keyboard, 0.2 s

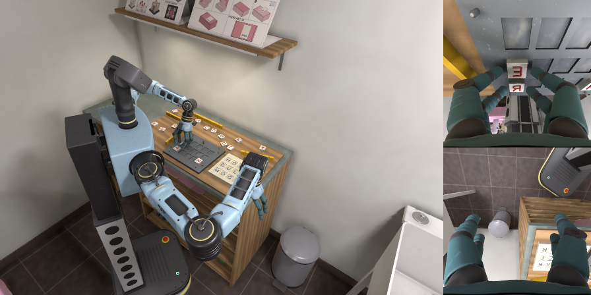R 143 804 629, 0 100 0, -83 0 55, 112, tips 19 -66 131, 19 66 131, -19 66 131, -19 -66 131. L -179 918 1136, -21 93 -31, 79 -3 -61, 42, tips 18 28 131, 19 -30 131, -19 -23 131, -19 24 131. Base. Camera 967, 3 64 77, 100 -5 0

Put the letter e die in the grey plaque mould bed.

L> r7 z2 index 0 -1 0 middle 0 -1 0
